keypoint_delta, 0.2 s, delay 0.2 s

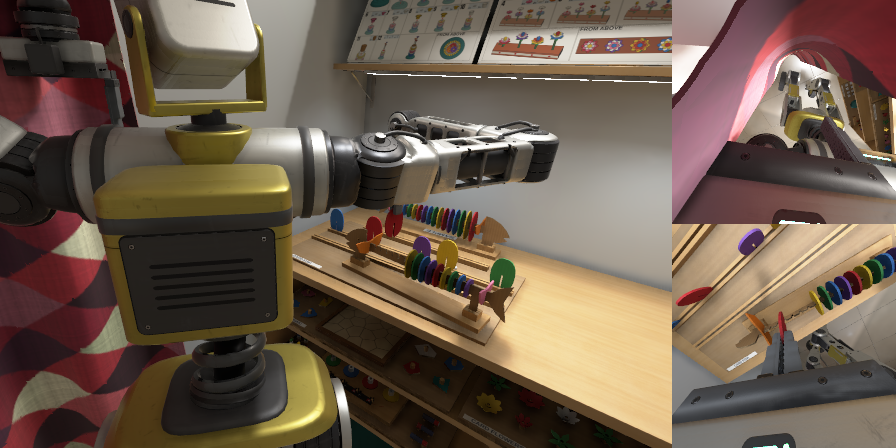R 162 306 853, 0 100 0, 49 0 -87, 3. L -394 87 555, 0 100 0, 98 0 22, 110. Base. Camera 520, 1 38 92, 100 -3 0

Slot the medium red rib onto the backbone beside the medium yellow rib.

R529517455498499491502499506 L500500500500500500500500500 B500500500
